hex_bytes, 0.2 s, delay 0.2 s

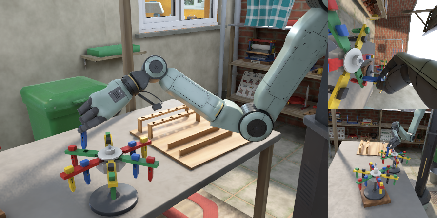R -235 340 794, -76 61 21, -31 -6 -95, 2, tips 21 40 149, 22 69 151, 8 54 75, -14 52 67. Base. Camera 582, -1 34 94, 100 2 0

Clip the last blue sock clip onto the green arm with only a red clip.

8227FA8207D58847E3FEB800800800800800800800800800800800800800800800
